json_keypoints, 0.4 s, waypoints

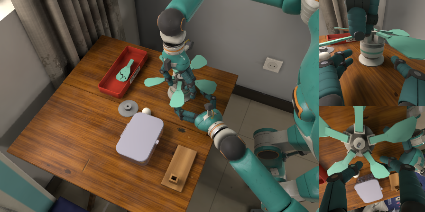R 482 -121 743, -9 10 -99, -84 52 13, 58, tips 0 -30 146, 12 26 147, -12 64 147. L 441 -118 679, 54 -83 -13, -84 -55 0, 90, tips 0 54 145, 12 -52 146, -12 -53 146. Base. Camera 460 447 1451, 9 -56 -82, -99 -9 -4
{"right": {"points": [493.2, -132.9, 861.7, 515.4, -141.4, 737.8, 449.6, -100.9, 747.7], "thumb": [0.0, -30.0, 146.0], "index": [11.5, 26.2, 147.5], "middle": [-11.5, 63.7, 147.0]}, "left": {"points": [375.5, -19.1, 694.7, 395.0, -148.6, 678.5, 486.7, -88.4, 678.5], "thumb": [0.0, 54.2, 145.3], "index": [11.5, -52.4, 146.3], "middle": [-11.5, -52.9, 146.5]}, "base": [0.0, 0.0, 0.000]}

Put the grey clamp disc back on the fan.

{"right": {"points": [546.7, -122.4, 891.3, 569.0, -142.5, 767.9, 514.4, -79.9, 776.0], "thumb": [0.0, -35.8, 145.7], "index": [11.5, 35.0, 147.0], "middle": [-11.5, 55.5, 146.8]}, "left": {"points": [381.1, -27.3, 695.1, 400.0, -157.1, 678.8, 492.7, -96.2, 678.9], "thumb": [0.0, 54.4, 145.3], "index": [11.5, -52.8, 146.3], "middle": [-11.5, -53.5, 146.3]}, "base": [-0.1, 0.0, 0.000]}
